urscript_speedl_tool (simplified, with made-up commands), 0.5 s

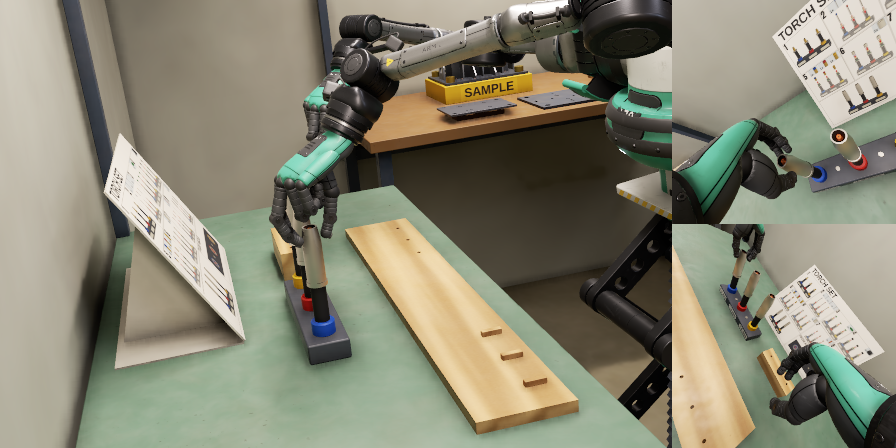R -38 337 1415, 1 100 0, -74 1 -68, 34, tips 15 22 124, 24 72 126, 6 71 125, -10 41 66, -22 39 59. L -79 355 1021, 0 100 -3, 93 2 37, 27, tips 14 -26 124, 23 -68 126, 6 -68 125, -10 -43 57, -22 -41 51. Base. Camera 519, -4 32 95, 99 12 0

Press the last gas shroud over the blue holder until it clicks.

right: speedl(in_tool([0.000, 0.000, 0.000, 0.00, 0.00, 0.00]), a=5)
right: rq_move(164)
right: set_thumb([0.000, 0.000, 0.000])
right: set_index([0.000, 0.000, 0.000])
right: set_middle([0.000, 0.000, 0.000])
right: set_ring([0.000, 0.000, 0.000])
right: set_little([0.000, 0.000, 0.000])
left: speedl(in_tool([-0.001, 0.000, -0.027, 0.00, 0.00, 0.00]), a=5)
left: rq_move(163)
left: set_thumb([0.001, 0.002, 0.000])
left: set_index([0.000, 0.000, 0.000])
left: set_middle([0.000, 0.000, 0.000])
left: set_ring([0.000, 0.007, 0.014])
left: set_little([0.000, 0.003, 0.014])
set_base([0.000, 0.000, 0.000])
